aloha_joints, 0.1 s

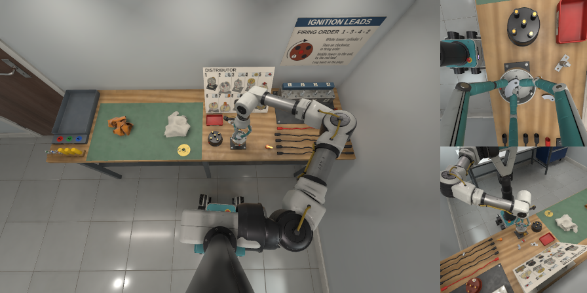R joints 96 33 -111 93 -82 72 -92, 494 -75 929, -7 3 -100, 86 -51 -7, 27, tips 0 -19 199, 16 10 200, -18 10 199. Torso joints 423. Base. Camera 41 -3 1922, 36 3 -93, 6 -100 0
[1.668, 0.578, -1.946, 1.621, -1.438, 1.248, -1.609, 0.15, 0.000, -0.019, 0.199, 0.016, 0.010, 0.200, -0.018, 0.010, 0.199, 0.423, 0.000, 0.000, 0.000]

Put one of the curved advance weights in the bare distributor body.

[1.659, 0.577, -1.948, 1.618, -1.444, 1.241, -1.609, 0.06, 0.000, -0.017, 0.199, 0.014, 0.008, 0.199, -0.016, 0.008, 0.199, 0.423, 0.000, 0.000, 0.000]
